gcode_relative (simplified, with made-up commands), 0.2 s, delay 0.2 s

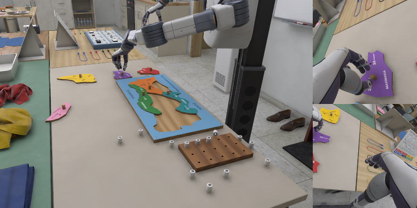R 400 -420 259, 0 0 -100, 100 0 0, 96, tips 15 -12 123, 21 106 124, 4 106 125, -13 107 122, -28 104 102. L 587 -144 55, 1 0 -100, -77 64 0, 21, tips 15 -29 125, 24 -65 125, 6 -66 125, -10 -40 66, -21 -39 59. Base. Camera 410 1294 549, -2 -89 -46, -100 2 1

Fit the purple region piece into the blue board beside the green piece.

T2 G91 G1 X-0.1 Y0.3 Z-9.3 A0.0 B0.0 C0.0 S6.6
T2 M100 (thumb) 0.1 -2.8 0.1
T2 M100 (index) 0.1 4.4 0.0
T2 M100 (middle) 0.0 4.4 0.1
